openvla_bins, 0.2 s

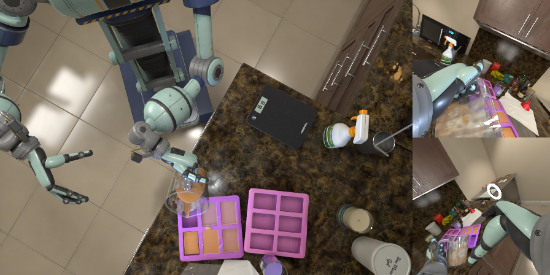R -312 99 714, 87 11 49, -4 99 -14, 96, tips 15 -12 123, 21 106 124, 4 106 125, -13 107 122. L -41 149 814, 23 90 37, -97 20 13, 0, tips 54 -100 78, 22 -40 59, 5 -44 52, -12 -43 52. Camera 1921, 1 -10 -99

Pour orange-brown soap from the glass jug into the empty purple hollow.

128 128 128 128 128 128 255 128 128 128 128 128 128 128 128 128 128 128 128 127 129 129 130 128 128 0 128 128 128 128 128 128 128 128 128 128 128 128
